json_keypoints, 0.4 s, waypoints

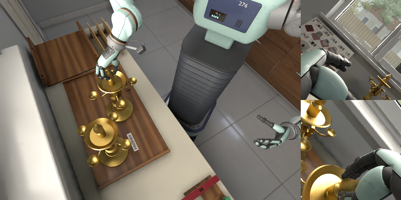R 544 -252 312, 0 0 -100, 91 -41 0, 20, tips 10 23 104, 21 52 104, 6 59 105. L 416 293 248, 17 -98 9, -98 -18 -9, 81, tips 13 10 103, 18 -89 104, 3 -89 105. Camera 807 70 829, -43 -24 -87, -53 85 2
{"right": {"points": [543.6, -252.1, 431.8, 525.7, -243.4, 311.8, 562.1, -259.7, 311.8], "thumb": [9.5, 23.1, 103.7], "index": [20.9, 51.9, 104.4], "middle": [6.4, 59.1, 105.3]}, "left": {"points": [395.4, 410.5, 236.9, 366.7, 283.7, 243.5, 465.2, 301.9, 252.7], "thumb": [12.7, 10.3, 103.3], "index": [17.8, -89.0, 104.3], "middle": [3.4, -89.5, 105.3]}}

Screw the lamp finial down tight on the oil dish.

{"right": {"points": [542.0, -253.5, 432.4, 534.0, -248.5, 312.3, 550.6, -259.7, 312.4], "thumb": [16.1, 48.1, 95.0], "index": [17.3, 38.0, 100.2], "middle": [4.7, 42.6, 99.8]}, "left": {"points": [394.8, 409.5, 237.4, 366.1, 282.7, 243.8, 464.6, 300.8, 253.1]}}
